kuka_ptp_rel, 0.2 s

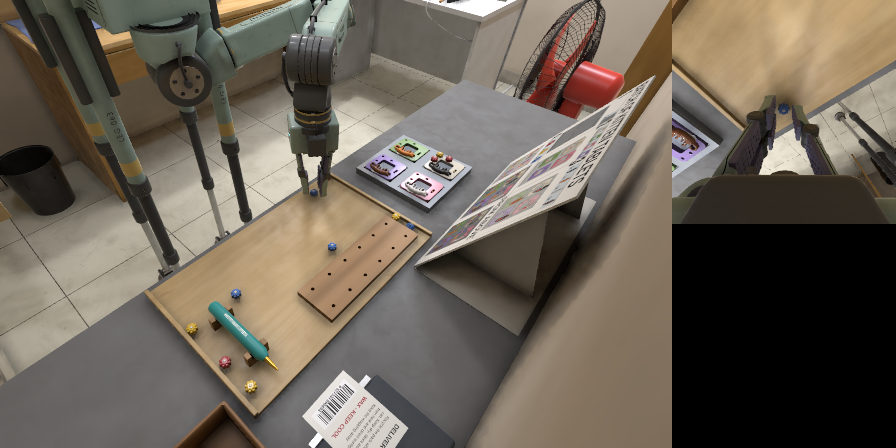R joints -79 103 76 130 -109 -92 -20, 570 71 41, 0 0 -100, -54 -84 0, 21. Torso joints 571. Base. Camera 996 -302 520, -48 50 -72, 70 72 3

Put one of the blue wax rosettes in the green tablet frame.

PTP_REL {A1 0.03, A2 -0.30, A3 0.53, A4 0.24, A5 0.56, A6 0.27, A7 -0.11}
